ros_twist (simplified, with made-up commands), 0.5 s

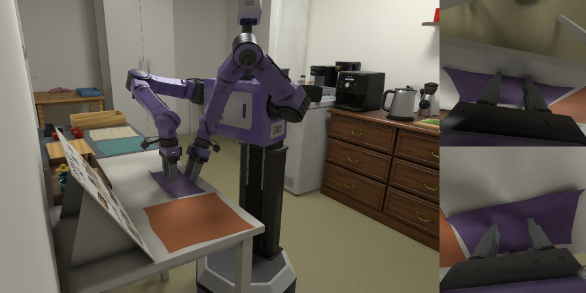R 416 -69 33, 1 0 -100, -34 -94 0, 56. L 335 -40 17, 38 -11 -92, 30 95 1, 44. Base. Camera 1108 788 503, -72 -63 -31, -66 75 1

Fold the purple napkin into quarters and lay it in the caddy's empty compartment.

right_twist: {linear: {x: 0.000, y: 0.000, z: 0.000}, angular: {x: 0.00, y: 0.00, z: 0.00}}
right_gripper: {position: 0.056}
left_twist: {linear: {x: 0.021, y: -0.008, z: 0.010}, angular: {x: 0.00, y: 0.00, z: 0.00}}
left_gripper: {position: 0.044}
cmd_vel: {linear: {x: 0.000, y: 0.000}, angular: {z: 0.000}}
